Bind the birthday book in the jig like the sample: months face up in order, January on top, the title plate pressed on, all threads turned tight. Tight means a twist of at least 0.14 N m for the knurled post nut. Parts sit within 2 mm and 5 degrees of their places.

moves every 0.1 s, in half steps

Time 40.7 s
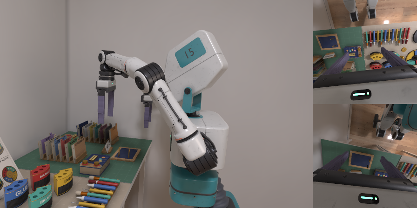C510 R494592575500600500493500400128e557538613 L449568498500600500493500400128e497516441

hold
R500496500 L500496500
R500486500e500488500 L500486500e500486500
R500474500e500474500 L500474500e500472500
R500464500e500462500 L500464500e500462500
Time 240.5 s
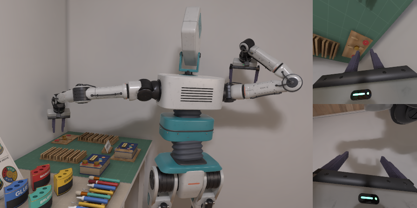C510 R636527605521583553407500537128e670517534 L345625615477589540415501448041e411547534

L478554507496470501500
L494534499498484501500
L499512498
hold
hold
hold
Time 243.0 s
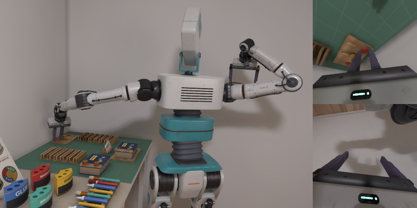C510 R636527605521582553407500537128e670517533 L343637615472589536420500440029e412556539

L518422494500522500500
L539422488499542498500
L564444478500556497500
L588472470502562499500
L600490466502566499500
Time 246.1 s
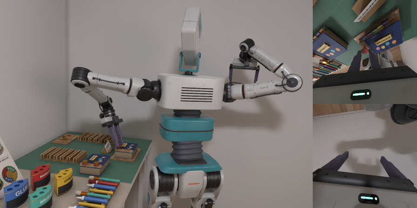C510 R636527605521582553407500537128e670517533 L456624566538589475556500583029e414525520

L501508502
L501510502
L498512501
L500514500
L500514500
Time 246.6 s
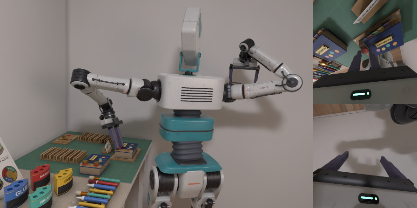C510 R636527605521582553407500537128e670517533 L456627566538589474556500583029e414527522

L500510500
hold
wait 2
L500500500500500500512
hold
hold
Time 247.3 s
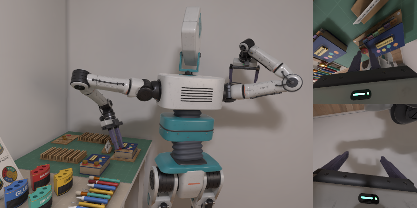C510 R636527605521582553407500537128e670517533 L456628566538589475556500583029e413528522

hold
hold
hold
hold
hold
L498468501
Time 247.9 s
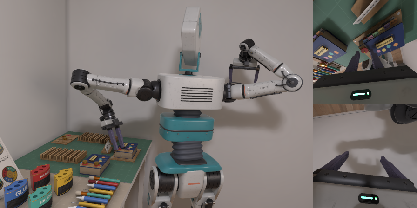C510 R636527605521582553407500537128e670517533 L456628566538589474556500583041e413528522

L492440506500498500495
L470436523500480500500
L448446540500460500500
L430460554500448500500
L422472560500442500500
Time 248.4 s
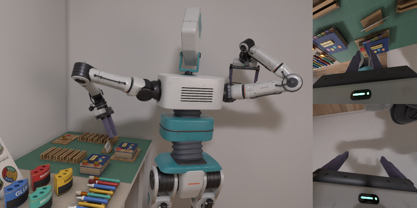C510 R636527605521582553407500537128e670517533 L443613576543589488527500596036e417519517

L419476562499438498500
L418476561500438500500
L418476561501438502500
L416474562501438502500
L416476562500438500500
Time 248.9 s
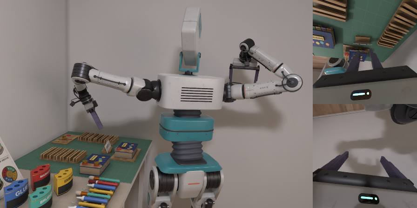C510 R636527605521582553407500537128e670517533 L420606593543589515468500595036e417520517

L413476561500438500500e496504511
L413476561501438502500
L413476561501438502500
L411476558498438501500
L411476558498438501500
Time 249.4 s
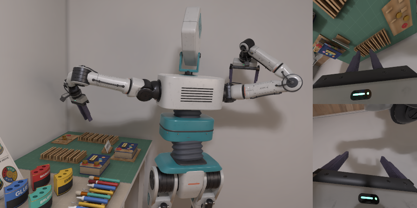C510 R636527605521582553407500537128e670517533 L396599609528589536420501560036e414524521

L411476558501438502500
L411474558501438502500
L410474557500438503500
L407476556500436503500
L406476555501436502500
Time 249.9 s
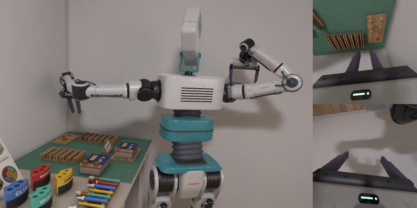C510 R636527605521582553407500537128e670517533 L371592625502589545400501504036e411543531

L406476555501436502500
L407474553500436503500
L412474553498440501500
L427476543500454503500
L447480533498468504500
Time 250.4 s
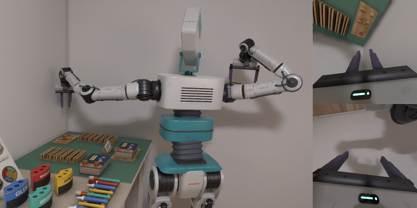C510 R636527606521582553407500537128e670517533 L349586638481589541411502454036e413550559

L469488516498484504500
hold
hold
hold
hold
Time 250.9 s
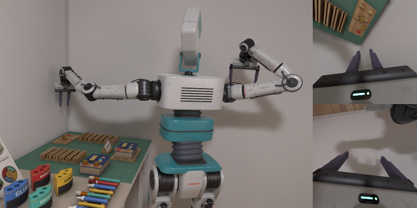C510 R636527605521582553407500537128e670517533 L346585639478589539413500450036e414548565

R500506500 L500504500
R500516500e500516500 L500516500e499516496
R500528500e500528500 L500526500e499528496
R500536500e500536500 L500536500e499538498
R500544500e501544502 L500544500e500544497
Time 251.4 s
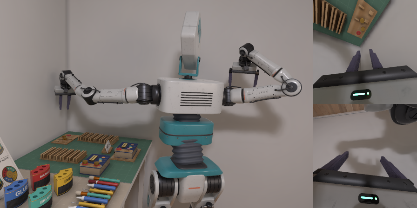C510 R636535605521583553407500537128e670523534 L346592639477589539413500450036e414553564

R500554500e504552502 L500554500e500550497
R500548500e502548499 L500548500e500546497
R500544500e500542500 L500544500e499544498
R500542500e500540500 L500542500e500542500
R500538500e500538500 L500538500e500540500
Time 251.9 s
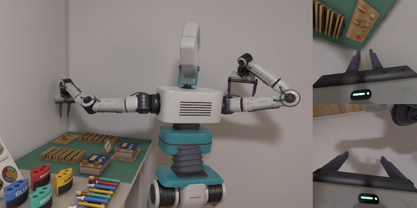C510 R636547605521582553407500537128e671536534 L346604639478589539413500450036e414566564

R500538500e499538498 L501538502e500540500
R500540500e500540500 L500540500e500542500
R500542500e500542500 L500542500e500542500
R500544500e500544500 L500544500e499544498
R500544500e500544500 L500544500e499544498
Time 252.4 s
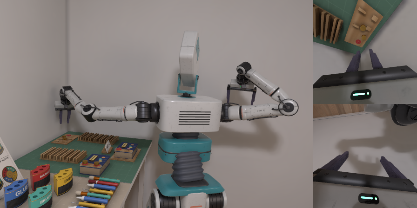C510 R636560605521582553407500537128e671547534 L346617639478589539413500450036e414577564

R500544500e500544500 L500544500e500544500
R500544500e500544500 L498544501e500544500
R500544500e500544500 L500544500e500546500
R500542500e500542500 L500542500e500546500
R500536500e497538500 L500536500e500542500
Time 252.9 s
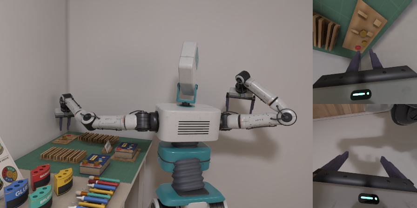C510 R636571605521582553407500537128e671560534 L346628639477589539413500450036e414590564

R500526500e496528498 L500526500e500534503
R500514500 L500514500
hold
hold
hold
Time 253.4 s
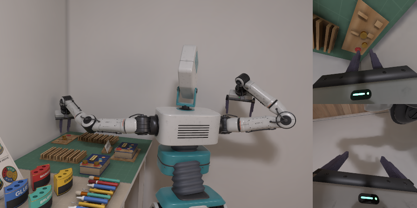C510 R636574605521582553407500537128e670563534 L346632639478589539413500450036e414594564

R500502500
hold
L499508498
L498528497
L496540498
L497538500
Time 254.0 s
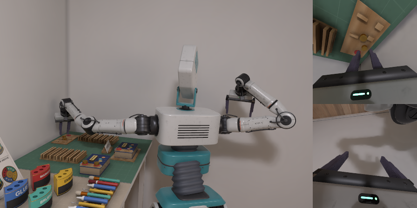C510 R636574605521583553407500537128e670564534 L346637639478589539413500450036e414596563

L500528500
hold
L500504500
hold
L500500500500500500464
hold
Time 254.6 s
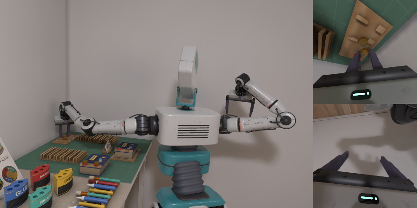C510 R636574605521582553407500537128e670564534 L346641639478589539413500450036e414598563

hold
hold
hold
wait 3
L500468500
L504434499500502500500
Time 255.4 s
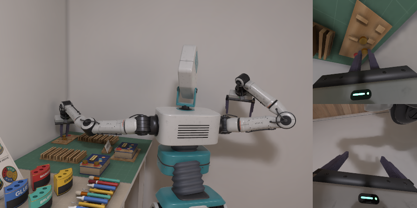C510 R636574605521582553407500537128e670564534 L346638639478589539413500450024e414597563

L520418490500518500500
L538418481500538500500
L562442465500550500500
L585472453500556500500
L594492445500560497500
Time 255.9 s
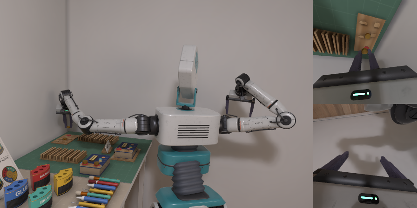C510 R636574605521583552407500537128e670564534 L359620632491589545401499483024e412594553

L597500443500562497500
L599502442500560497500
L599502439499560498500
L601500440499562498500e511400406
L601498440500562497500
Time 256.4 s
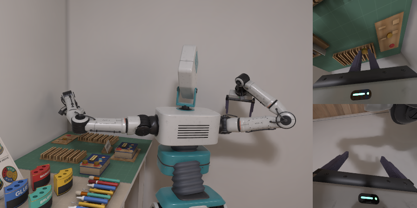C510 R636574605521582553407500537128e670564534 L386620616517590541408498540024e412581526

L597500439500560497500
L595502437500560497500
L595502437499560496500
L594500435499560498500
L594500435499560498500
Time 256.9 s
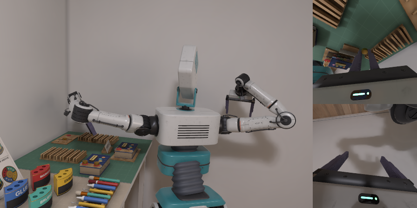C510 R636574605521582552407500537128e670564534 L409620600536589528440499580024e418566513

L594500435499560498500
L593502437499560498500
L590502436499560498500
L588500435499560498500
L588500435499558498500
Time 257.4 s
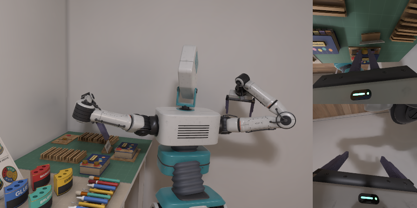C510 R636574605521583552407500537128e670564534 L437620581545589501499500600024e422564506

L588500435499558498500
L582502439499558498500
L562512455499546498500
L539522472500528497500
L517518487500514497500
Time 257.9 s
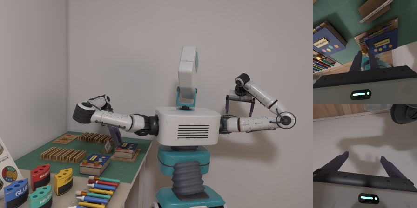C510 R636574605521583552407500537128e670564534 L456623567541589481543500590024e423565505

L505506496
hold
hold
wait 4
L498500501
hold
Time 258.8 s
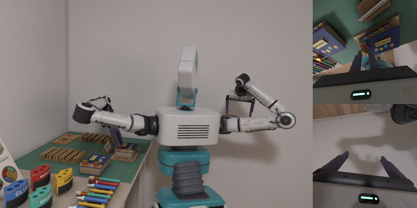C510 R636574605521582553407500537128e670564534 L456624566541589480544500590024e423565505

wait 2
L500502500
L500506500
L502510499
L502512499
L500510500
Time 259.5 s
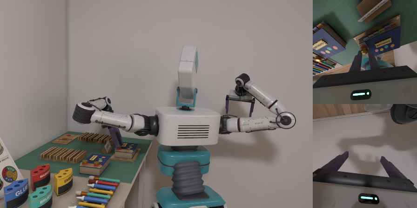C510 R636574605521583553407500537128e670564534 L456625566541589480544500590024e423565505

L500512500
hold
L500512500
hold
hold
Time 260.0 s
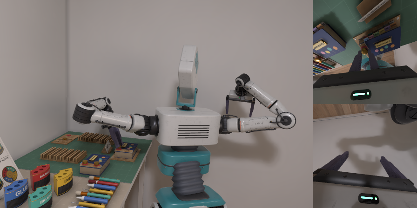C510 R636575605521582553407500537128e670564534 L456625566541589480544500590024e422565505

L497508500
L497504500
L498502497
hold
L500502497
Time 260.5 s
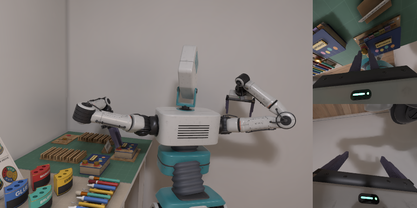C510 R636574605521583553407500537128e670564534 L456625566541589480544499590024e423565504

L502502496498500501500
L505502496
L504502499
hold
L502500503
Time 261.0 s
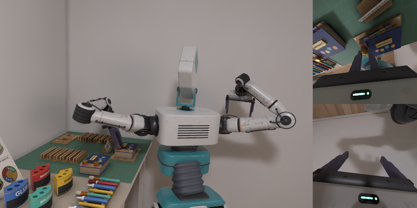C510 R636574605521582553407500537128e670564534 L456626566540589480544500590024e423565505

L501500504
L499500506
L496500505
hold
L495500504
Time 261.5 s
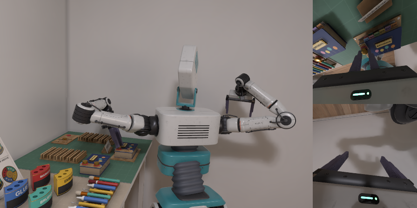C510 R636574605521582553407500537128e670564534 L456626566541589479544501590024e422565506

L496500501
hold
L500500500
L500504500
L500506500
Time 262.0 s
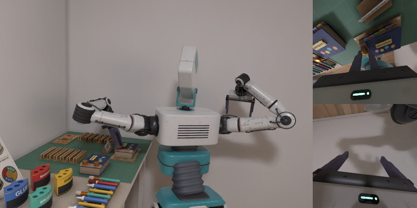C510 R636574605521582553407500537128e670564534 L456626566541589480544500590024e423565505

L500506503
hold
hold
L498500501500500500513
hold
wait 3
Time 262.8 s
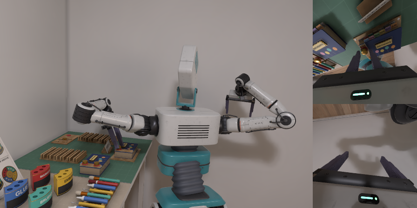C510 R636574605521582553407500537128e670564534 L456627566541589480544500590036e423565505

hold
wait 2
L502486499
L502474499e503492500
L500472500
L500478500
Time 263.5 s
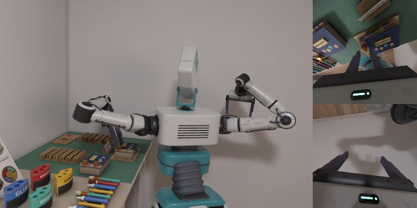C510 R636574605521582553407500537128e670564534 L456622566541589480544500590036e423564505

L500488500
L500496500
hold
hold
B500500496
B502500483
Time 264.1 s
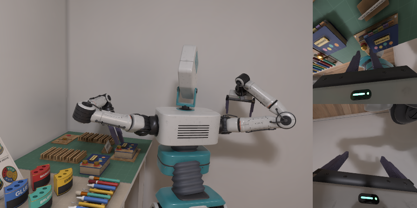C510 R636574605521582552407500538128e670564533 L456621567541589480545500589036e423564505

B506500465
R500500500 L500500503 B509500450
B511499441
R502500499 B511499438
L501500502 B510499441
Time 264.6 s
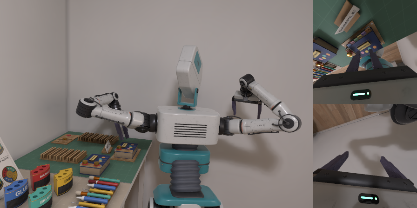C510 R645574594529582548415500552128e665564515 L461621586537589473559500581036e417564535

B508500450
B506500465
L499500498 B503500483
hold
R498500501 L500500497
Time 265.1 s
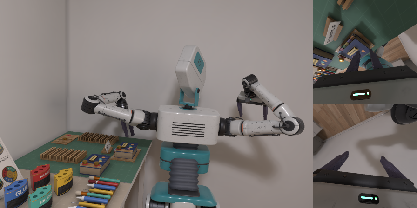C510 R650574584536582544423500564128e661564505 L467621601533589468569500572036e416564553

L499500498
hold
L500500500
hold
hold
L480500510501484502500
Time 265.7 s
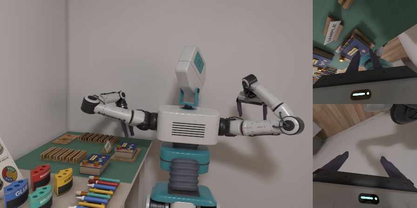C510 R650574584536583544423500563128e661564505 L466621601533589469568500573036e416564552

L457500520501468502505
L441500528501460502500
L430500534502456503500
L425500537501448504500
L424500536501442504500
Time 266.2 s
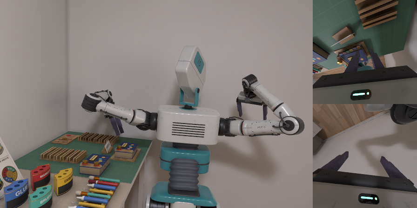C510 R650574584536583544423500563128e661564505 L448620610541590487530500595041e420559544

L424502536502440506500
L424502538500438507500
L424500538499438506500
L421500538499440506500e509482498
L420500536499440506500e508480501
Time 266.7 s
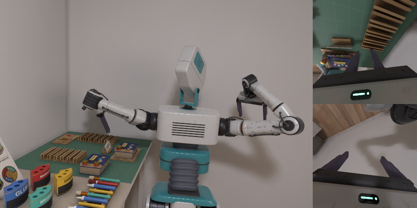C510 R650574584536582544423500563128e661564505 L428621619539592509477500597041e423555541

L421500535499440506500
L418500535499440506500
L417500533498440507500
L418502535496438505500
L418502535498438504500e499484526
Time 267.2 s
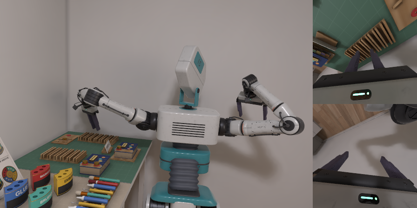C510 R650574584536582544423500563128e661564505 L403621630523594527423500564041e423552545

L417500533498440504500e499482531
L416498532497440502500
L418500531497440502500
L418502531495438504500
L418500531495438504500
